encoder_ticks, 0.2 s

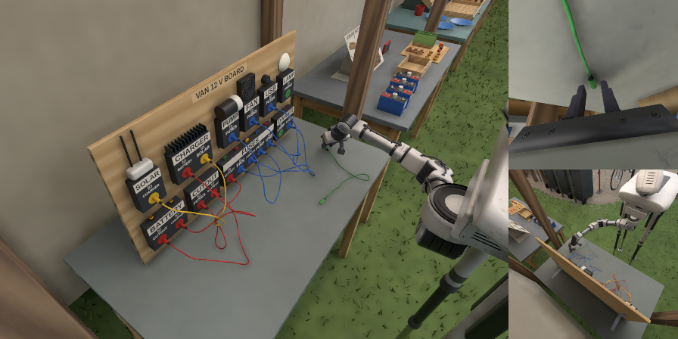R joints 84 71 -79 82 55 -72 32, 755 -464 27, 41 -28 -87, 57 82 0, 28. Torso joints 666. Base. Camera 328 646 946, 45 -58 -68, -80 -60 -1
3006,2858,1145,2985,2670,1233,2407,28,666,0,0,2048

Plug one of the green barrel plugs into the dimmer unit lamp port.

3004,2850,1141,2979,2662,1239,2407,0,666,0,0,2048
